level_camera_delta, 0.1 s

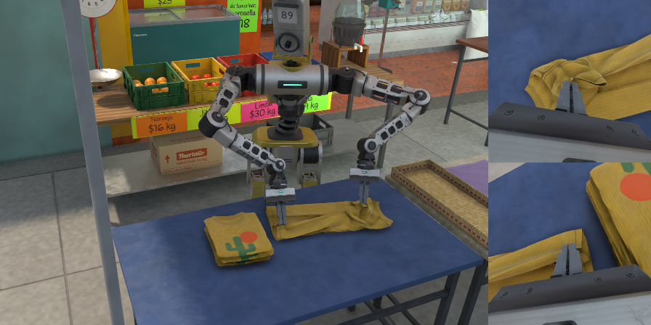R 161 1045 1453, 11 75 -66, -99 2 -15, 2. L 470 1002 1537, -6 88 -48, -94 11 32, 3. Base. Camera 1091, 1 48 88, 100 -2 0

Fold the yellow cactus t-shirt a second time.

R499505505500500500501 L498514513501500500499 B500500500
